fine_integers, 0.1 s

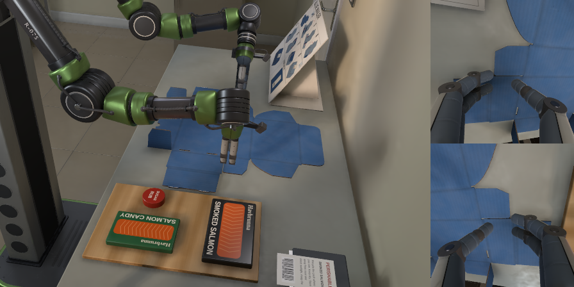R 611 -159 68, -1 17 -98, 0 -98 -17, 28, tips 0 -23 145, 12 22 147, -12 22 147. L 613 209 68, -1 -18 -98, -1 -98 18, 28, tips 0 23 145, 12 -22 147, -12 -22 146. Base. Camera 642 -1070 757, -6 81 -59, 99 13 7
61119,-15878,6807,-29662,2,128,2763,0,-2271,14535,1152,2212,14655,-1151,2191,14683,61311,20905,6833,29645,-104,-68,2792,0,2301,14541,1152,-2218,14663,-1151,-2184,14641,0,0,0

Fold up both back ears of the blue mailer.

63116,-16073,4970,-29699,24,-14,2818,0,-2294,14541,1152,2199,14661,-1152,2198,14680,63305,21024,4990,29691,-88,26,2813,0,2359,14566,1151,-2253,14651,-1152,-2187,14636,1,10,1
